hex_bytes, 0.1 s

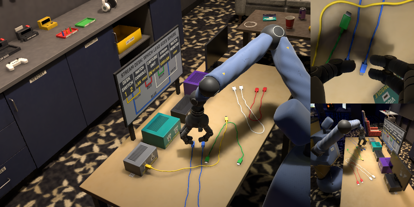R 49 1162 1313, -11 99 3, -99 -11 -5, 25, tips 0 -24 158, 15 23 160, -15 23 160. Base. Camera 2022, -7 57 82, 99 13 0

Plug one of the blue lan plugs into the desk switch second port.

7AB7778437F07E8867D5B800800800800800800800800800800800800
